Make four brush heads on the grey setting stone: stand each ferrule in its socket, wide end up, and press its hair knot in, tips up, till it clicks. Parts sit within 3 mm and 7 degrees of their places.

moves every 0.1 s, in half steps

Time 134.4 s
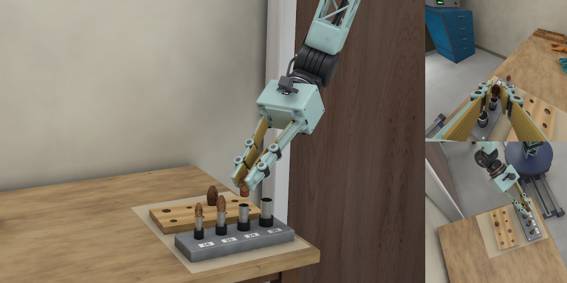C516 R520598535450558435421500561021e605440571

R499514498
R499530498
R499536498
R499532498
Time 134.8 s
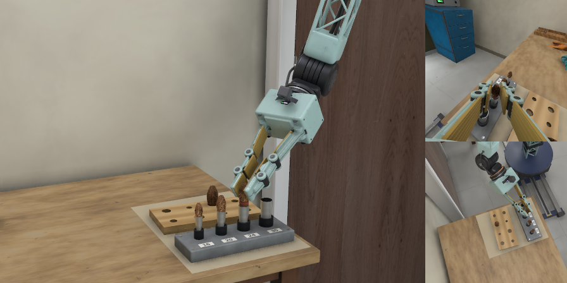C516 R520604534450558435421500561021e602445572

R499528498
R499526498
R500518500
hold
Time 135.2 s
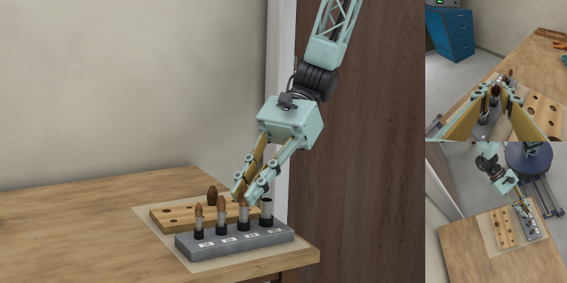C516 R520606534450557435421500561021e600448573

hold
R500508497
R499502498504500499512
R499500498
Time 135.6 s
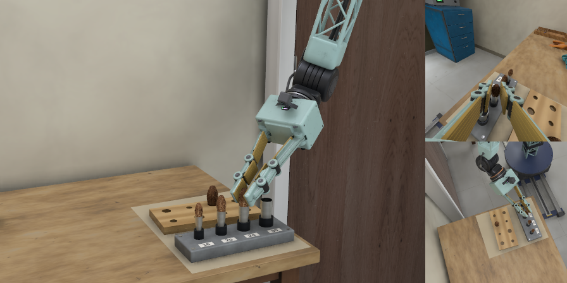C516 R520606534450557435421500561021e601447573

R500500500502500499500
hold
hold
hold
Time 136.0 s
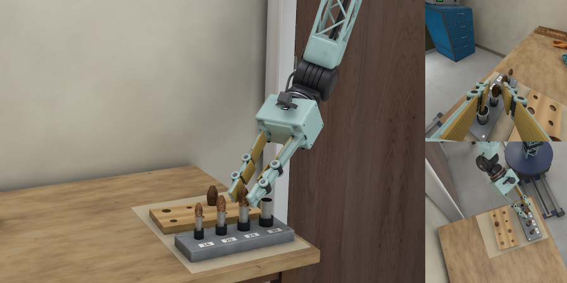C516 R520606534450558436421500561033e601447572

hold
hold
hold
R498478501
R499454506
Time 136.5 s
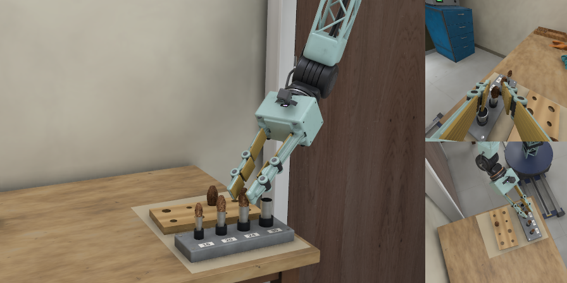C516 R520603534450558436421500561033e602446572

R498436523500502500500
R491432546500506500503
R487448573500514500500
R482470592500524500504
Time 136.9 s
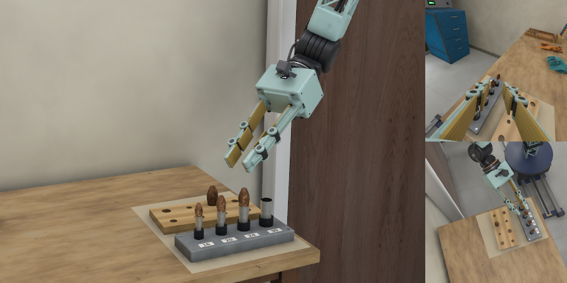C516 R518591547445558440426500567037e610435574

R480490599499530498500
R480500599502530499500
R480516599502532499500
R482534592502530499500
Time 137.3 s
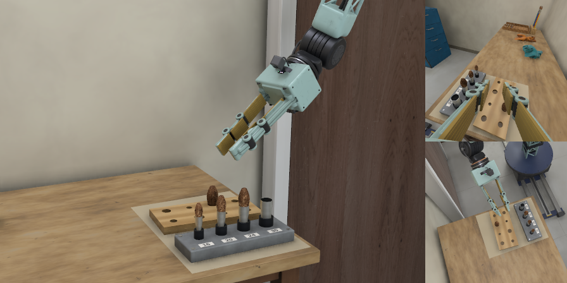C516 R513592568434559453443501582037e614435582

R486558571503520500503
R490576547503510500500
R493572524
R499550508
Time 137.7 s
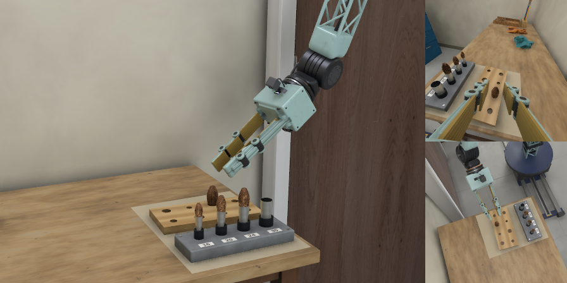C516 R512606577432559457447501585040e610446589

R501526502
hold
hold
hold
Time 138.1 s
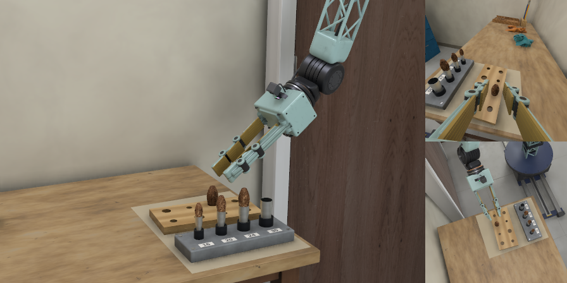C516 R512608577431559458448500585040e609449590

R493516495
R484530490
R474544485
R472548482
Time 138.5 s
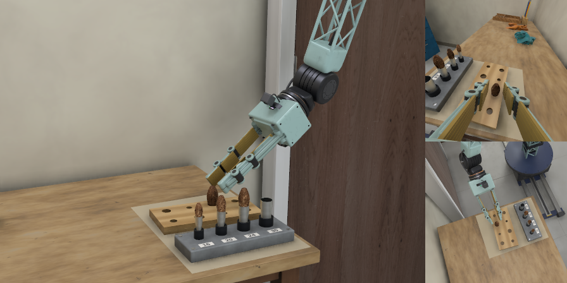C516 R508615575432560458448501585040e605454589

R474542485
R483530488503502500500
R492512496
R499504498
